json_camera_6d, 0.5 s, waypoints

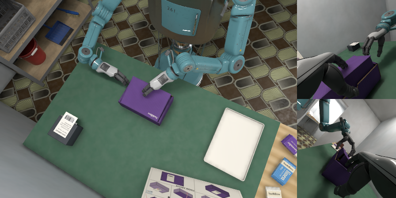R -141 -97 1005, 49 52 70, 67 29 -68, 63, tips 15 4 124, 21 89 125, 4 76 125. L 10 -60 947, -33 22 92, 69 -61 39, 72, tips 15 -4 125, 21 -90 125, 5 -93 125. Base. Camera 1847, -8 -31 -95
{"right": {"position": [-0.141, -0.097, 1.005], "rotation": [0.563, -0.800, 0.209, 0.669, 0.292, -0.683], "gripper": 0.063, "thumb": [0.015, 0.004, 0.124], "index": [0.021, 0.089, 0.125], "middle": [0.004, 0.076, 0.125]}, "left": {"position": [0.010, -0.060, 0.947], "rotation": [-0.643, -0.764, -0.049, 0.691, -0.607, 0.393], "gripper": 0.072, "thumb": [0.015, -0.004, 0.125], "index": [0.021, -0.090, 0.125], "middle": [0.005, -0.093, 0.125]}, "base": [0.000, 0.000, 0.000]}

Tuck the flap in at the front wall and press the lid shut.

{"right": {"position": [-0.182, -0.114, 0.967], "rotation": [0.738, -0.663, 0.127, 0.570, 0.512, -0.642], "gripper": 0.070, "thumb": [0.015, 0.004, 0.124], "index": [0.021, 0.089, 0.126], "middle": [0.004, 0.088, 0.125]}, "left": {"position": [0.017, -0.059, 0.975], "rotation": [-0.652, -0.757, -0.052, 0.694, -0.622, 0.362], "gripper": 0.068, "thumb": [0.015, -0.004, 0.125], "index": [0.021, -0.089, 0.125], "middle": [0.003, -0.085, 0.125]}, "base": [0.000, 0.000, 0.000]}
